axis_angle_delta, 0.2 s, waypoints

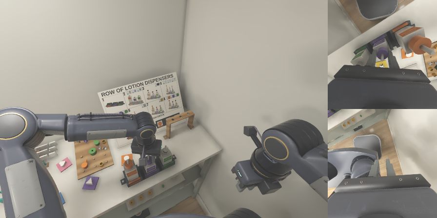R 169 -270 240, 0 0 -100, 0 -100 0, 20. L 379 -6 94, 0 0 -100, 29 96 1, 32. Base. Camera 52 -15 698, 71 -12 -69, -17 -98 0

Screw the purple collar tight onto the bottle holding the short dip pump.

right position: 0.0 0.0 0.0; rotation: -0.99 -0.14 0.08 0.1
left position: 0.1 -0.1 0.0; rotation: 0.07 0.09 -0.99 0.4; gripper: 4.3
base: 0.0 0.0 0.0
